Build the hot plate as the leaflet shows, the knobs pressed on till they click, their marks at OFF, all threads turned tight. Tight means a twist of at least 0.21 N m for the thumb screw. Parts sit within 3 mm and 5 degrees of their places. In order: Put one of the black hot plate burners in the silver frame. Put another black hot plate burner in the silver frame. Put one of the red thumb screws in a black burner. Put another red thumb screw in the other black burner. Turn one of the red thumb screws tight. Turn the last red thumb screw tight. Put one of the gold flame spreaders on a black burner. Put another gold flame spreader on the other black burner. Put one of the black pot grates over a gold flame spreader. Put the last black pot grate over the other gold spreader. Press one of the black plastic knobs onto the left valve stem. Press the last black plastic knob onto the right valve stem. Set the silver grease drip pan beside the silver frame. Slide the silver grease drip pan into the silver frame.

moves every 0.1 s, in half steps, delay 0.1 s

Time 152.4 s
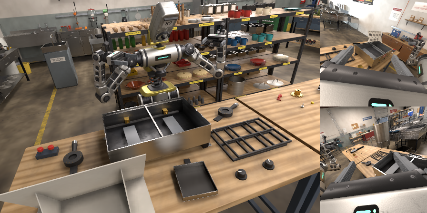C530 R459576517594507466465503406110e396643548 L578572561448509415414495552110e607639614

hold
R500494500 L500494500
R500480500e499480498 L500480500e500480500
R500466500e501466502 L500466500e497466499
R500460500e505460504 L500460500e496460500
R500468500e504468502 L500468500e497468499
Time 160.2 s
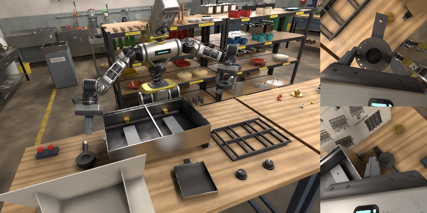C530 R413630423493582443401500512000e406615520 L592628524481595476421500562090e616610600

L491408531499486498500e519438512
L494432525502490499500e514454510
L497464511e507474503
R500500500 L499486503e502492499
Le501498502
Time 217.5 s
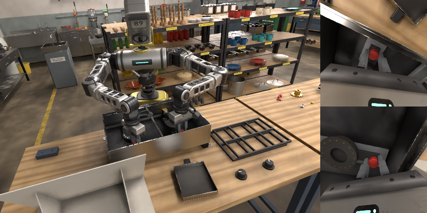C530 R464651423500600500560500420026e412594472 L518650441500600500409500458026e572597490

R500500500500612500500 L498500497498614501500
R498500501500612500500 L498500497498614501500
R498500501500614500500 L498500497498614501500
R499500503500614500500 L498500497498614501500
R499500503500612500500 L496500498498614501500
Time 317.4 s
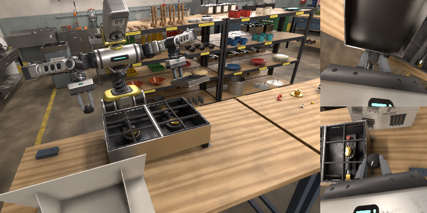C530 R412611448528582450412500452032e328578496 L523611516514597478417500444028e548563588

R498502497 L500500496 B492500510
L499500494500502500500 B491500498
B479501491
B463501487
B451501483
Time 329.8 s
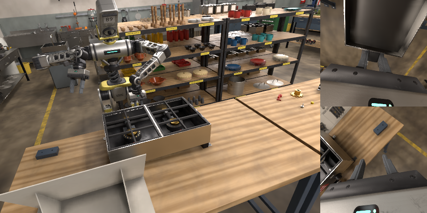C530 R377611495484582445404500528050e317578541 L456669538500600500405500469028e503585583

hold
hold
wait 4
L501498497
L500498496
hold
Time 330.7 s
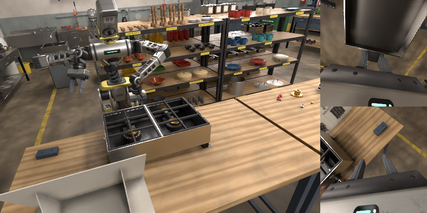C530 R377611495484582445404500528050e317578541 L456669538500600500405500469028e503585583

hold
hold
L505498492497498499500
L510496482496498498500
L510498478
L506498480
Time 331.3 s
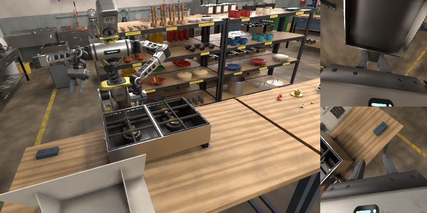C530 R377611495484582445404500528050e317578541 L457669535501600499405501468028e503585583

L503498489
L501498494
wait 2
L500498500
hold
L501498497
L506498482
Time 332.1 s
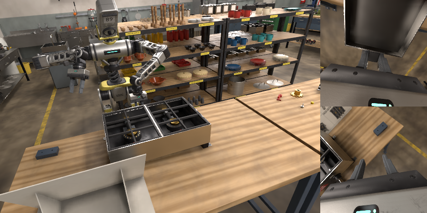C530 R377611495484582445404500528050e317578541 L458669533501600499405501468028e502585582

L511500465
L515500455
L516502457
L512500462497500499500e480502487
L510502468494500499500
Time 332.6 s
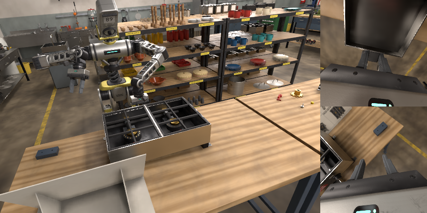C530 R377611495484582445404500528050e317578541 L461670525501600499405501468028e499588580

L507508481491500496500
L503514493487500494500
L499508498489500497500
R500498500
hold
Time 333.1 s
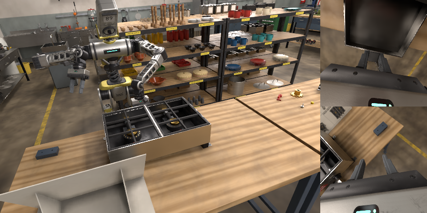C530 R377611495484582445404500528050e317577541 L462672520503600492405500468028e497588579

hold
L500498500500500500523
hold
L501500502
hold
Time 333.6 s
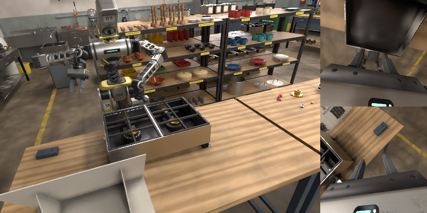C530 R377611495484582445404500528050e317577541 L462672520503600492405500468051e497588579

L501502502493500497500
L501500502480500491500
L499500503470500490500
L498498504468500490500
L499498503468500490500
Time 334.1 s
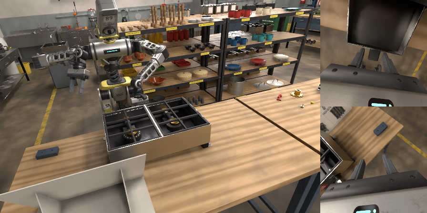C530 R377611495484582445404500528050e317577541 L462672521508597477405500468051e500586581

L499500503468500490500
L499500503470500490500
L498500501470500490500
L500500500468500490500
L501500497468500490500e501516502
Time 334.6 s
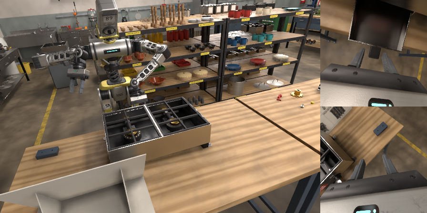C530 R377611495484582445404500528050e317577541 L462671521517585450405500468051e503586583

L502500496468500490500
L500500496468500490500
L501500497468500490500
L501498497469502489500
L501498497476502492500
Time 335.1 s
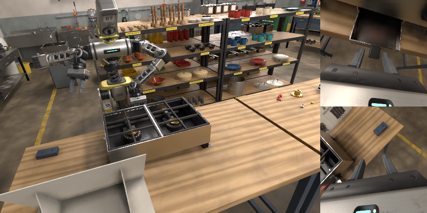C530 R377611495484582445404500528050e317577541 L462671521524564428405500468051e503593584

L499500498488500496500
L499500498
L499498498499500498500
hold
hold
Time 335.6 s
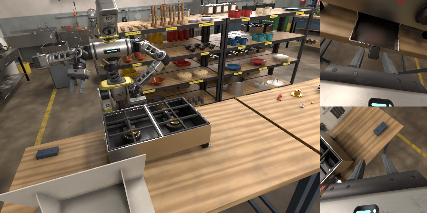C530 R377611495484582445404500528050e317577541 L462671520526557422405500468051e502596583

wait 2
Re500510500 L503506493
L504512488
L503508489
L500500496
hold
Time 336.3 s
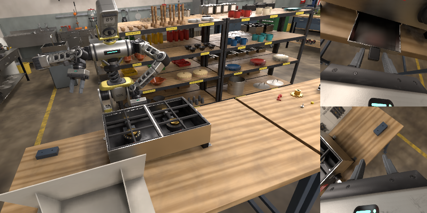C530 R377611495484582445404500528050e317578541 L462673518526557422405500468051e501598583

L498502501500500500460
L500502500500500500460
L500500500500500500460
L500500500500500500490
L500500500500500500490
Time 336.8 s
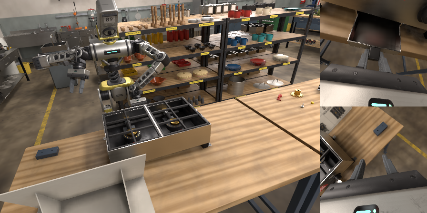C530 R377611495484582445404500528050e317578541 L462673519526557422405500468028e501598583

L500500500500500500490
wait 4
L503492498506500501500
L505484497510500505500
L506482491512500504500
L505484485509500504500
L510488470
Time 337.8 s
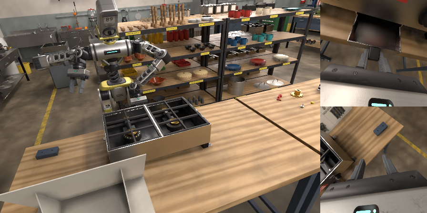C530 R377611495484582445404500528050e317578541 L463670517524564427405500469028e503594584

L514492458
L515496453
L514496454
L515498455
L515498455
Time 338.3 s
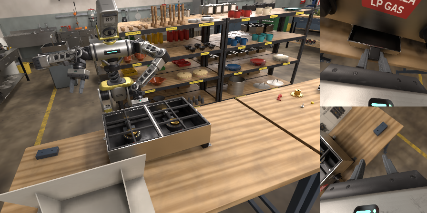C530 R377611495484582445404500528050e317578541 L467669506524565428405500468028e501592582

L513498461
L510498468
L509500473
L507498477
L506498487
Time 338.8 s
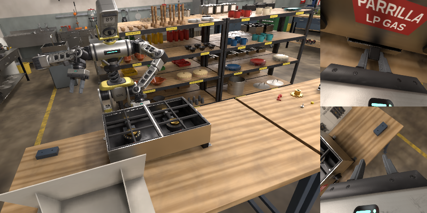C530 R377611495484582445404500528050e317578541 L470669497524565428405500468028e498593580

L502498496
hold
hold
L500500500499500498517
hold
hold
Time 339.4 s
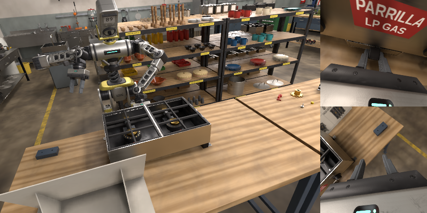C530 R377611495484582445404500528050e317578541 L470669496524565428405500468032e497593580

L500500500
L497488514
L490466537
L499444555503500501500e537448522
L520428563507500503500
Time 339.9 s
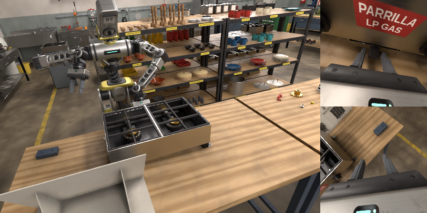C530 R377611495484582445404500528050e317578541 L469666499524565428405500469045e500591581

L542418563510500505500
L554414560512500504500
L558416558514500503500
L558416556514500503500
L561416556512498504500
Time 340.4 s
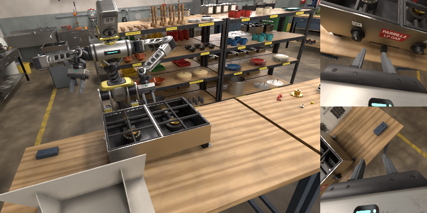C530 R377611495484582445404500528050e317579541 L480645516522571433405500469045e515572596

L562416558512498504500
L559416557512500504500e532458593
L559414557512500504500
L556420552512500504500
L547432546511500503500
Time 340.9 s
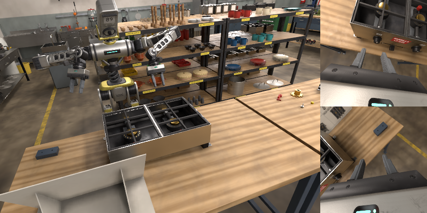C530 R377611495484582445404500528050e317578541 L496622531520578441405500468045e525561621

L533452531508500502500
L516478514
hold
hold
L500500500
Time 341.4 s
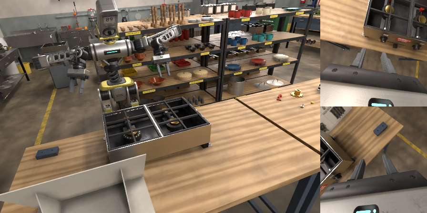C530 R377611495484582445404500528050e317578541 L503611538518582446405500468045e527561631

hold
hold
hold
hold
hold
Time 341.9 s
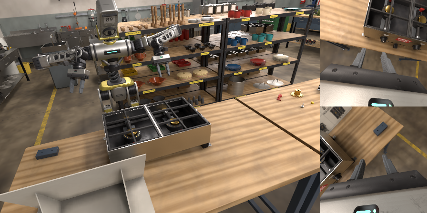C530 R377611495484582445404500528050e317578541 L503611538518582446405500468045e527560631

hold
hold
hold
hold
hold
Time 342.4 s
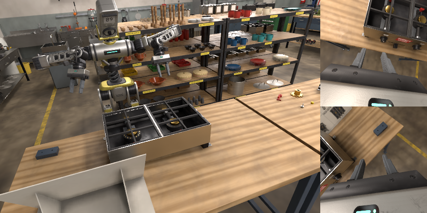C530 R377611495484582445404500528050e317578541 L503611538518582446405500468045e527560631

done
